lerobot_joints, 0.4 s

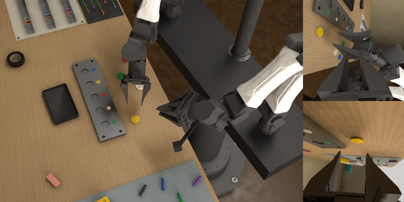R joints 38 19 124 -10 77 -15, 396 -3 53, 42 61 -67, -84 54 -4, 47. L joints 10 -13 155 -18 37 -113, 377 132 158, 35 -87 -34, 22 -27 94, 22. Camera 771 685 1231, -30 -47 -83, -86 50 3
{"right_j1.pos": 38.1, "right_j2.pos": 18.8, "right_j3.pos": 124.3, "right_j4.pos": -9.7, "right_j5.pos": 77.4, "right_j6.pos": -14.8, "right_grip.pos": 63, "left_j1.pos": 9.7, "left_j2.pos": -13.1, "left_j3.pos": 155.0, "left_j4.pos": -17.6, "left_j5.pos": 36.6, "left_j6.pos": -112.8, "left_grip.pos": 29}

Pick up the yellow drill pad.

{"right_j1.pos": 38.3, "right_j2.pos": 19.5, "right_j3.pos": 123.8, "right_j4.pos": -9.8, "right_j5.pos": 77.5, "right_j6.pos": -14.5, "right_grip.pos": 63, "left_j1.pos": 9.6, "left_j2.pos": -13.2, "left_j3.pos": 155.0, "left_j4.pos": -17.5, "left_j5.pos": 36.6, "left_j6.pos": -112.9, "left_grip.pos": 29}
